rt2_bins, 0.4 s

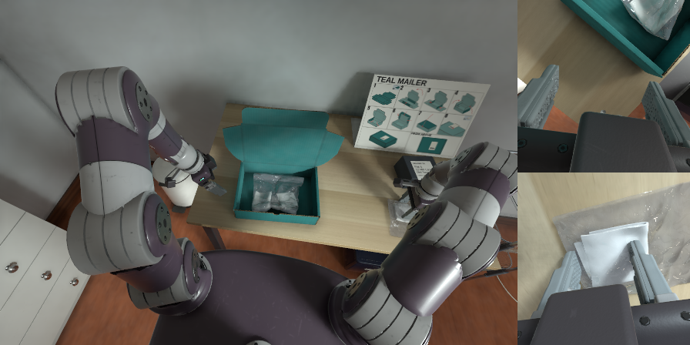R 450 -463 757, -1 -1 -100, -100 0 1, 56. L 383 217 886, 20 -32 -92, -84 -54 0, 94. Base. Camera 10 13 1535, 54 9 -83, 17 -99 0

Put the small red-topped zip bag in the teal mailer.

0 128 127 128 127 128 128 138 128 128 128 128 128 128 1 128 128 128
